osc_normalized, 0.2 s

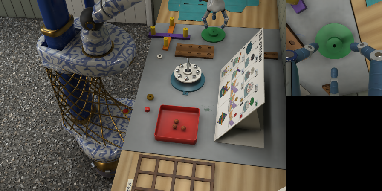R 525 384 79, 0 -1 -100, 61 79 -1, 76, tips 0 -46 147, 40 23 146, -40 23 146. Base. Camera 983 -1106 1228, -36 58 -73, 89 46 -7

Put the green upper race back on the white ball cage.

[0.002, -0.001, -0.057, 0.000, 0.009, -0.002, -0.08, 0.000, 0.000, 0.000, 0.000, 0.000, 0.000, 0.000, 0.000, 0.000, 0.000, 0.000, 0.000]
